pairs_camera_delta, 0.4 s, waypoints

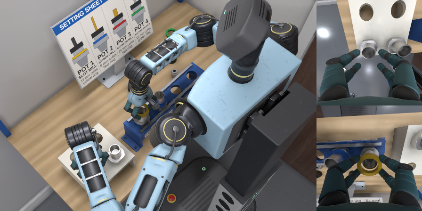R -62 13 1294, 0 52 86, -71 60 -36, 38, tips 19 -26 130, 19 28 131, -19 29 131, -19 -28 131. L -218 197 1161, -1 52 86, 74 -57 35, 39, tips 19 28 131, 19 -28 131, -19 -28 131, -19 28 131. Base. Camera 1301, 0 -52 -86

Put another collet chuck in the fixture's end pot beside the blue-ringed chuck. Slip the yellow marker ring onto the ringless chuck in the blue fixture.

R: position x=+0 y=+7 z=+11 rotation rx=-0.1 ry=+0.0 rz=+0.0 grip=-15 thumb thumb_x=+0 thumb_y=+8 thumb_z=-2 index index_x=+0 index_y=-16 index_z=-4 middle middle_x=+0 middle_y=-15 middle_z=-4 ring ring_x=+0 ring_y=+16 ring_z=-4 | L: rotation rx=-0.2 ry=-0.1 rz=+0.1 grip=+1 thumb thumb_x=+0 thumb_y=+0 thumb_z=+0 index index_x=+0 index_y=+0 index_z=-1 middle middle_x=+0 middle_y=+0 middle_z=+0 ring ring_x=+0 ring_y=+0 ring_z=+0 | base forward=+0 left=+1 turn_left=+0.0
